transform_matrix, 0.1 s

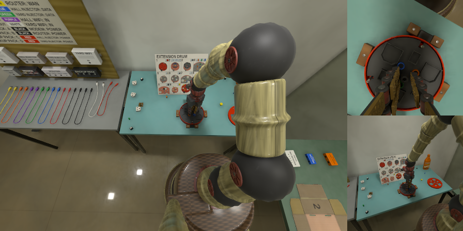R 472 31 48, 0 0 -100, -41 91 0, 21. Base. Camera 39 187 856, 45 -4 -89, -8 -100 0
matrix: -0.913 -0.409 -0.002 0.472 -0.409 0.913 0.004 0.031 0.000 0.004 -1.000 0.048; gripper: 0.021
base: 0.000 0.000 0.000

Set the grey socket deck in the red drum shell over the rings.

matrix: -0.909 -0.417 0.005 0.475 -0.417 0.909 0.002 0.032 -0.006 0.000 -1.000 0.068
